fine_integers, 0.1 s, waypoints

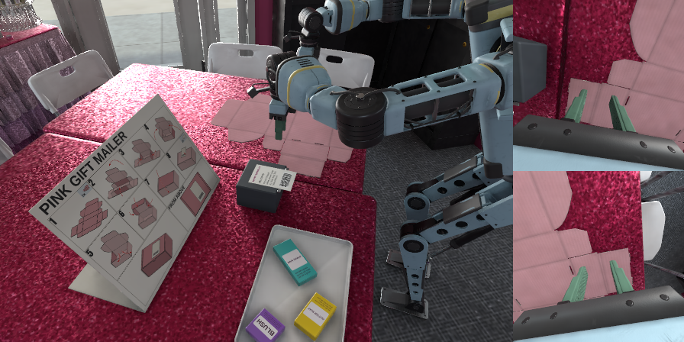R 625 -177 96, 0 -1 -100, 12 -99 1, 41. L 578 222 92, -2 0 -100, 14 -99 0, 41. Base. Camera 299 1027 669, 31 -69 -66, -91 -41 -1
62462,-17721,9574,31304,1961,11,4133,57772,22191,9209,31297,2228,-242,4122,0,0,0

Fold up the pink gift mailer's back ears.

63781,-18230,6574,31305,2052,17,1833,59346,22341,6709,31260,2209,-258,1822,-14,15,1
